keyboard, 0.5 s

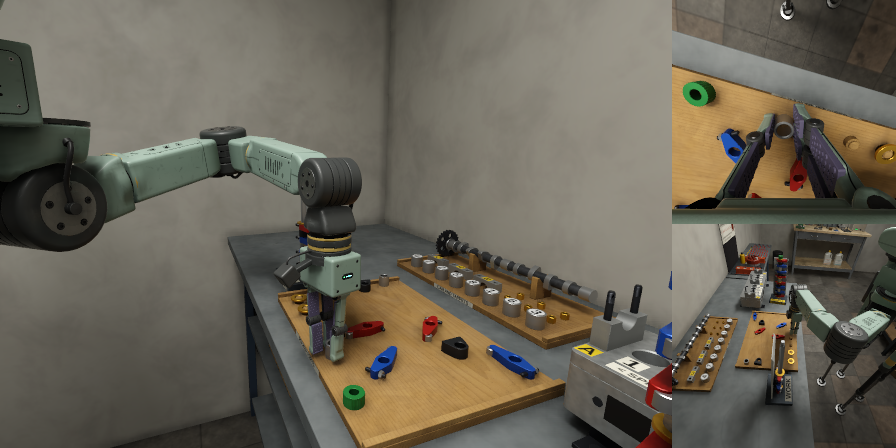R -9 291 496, 0 100 0, -60 0 80, 23. Base. Camera 327, 0 21 98, 100 0 0

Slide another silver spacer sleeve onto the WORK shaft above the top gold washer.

> a4 r76 w17 x7
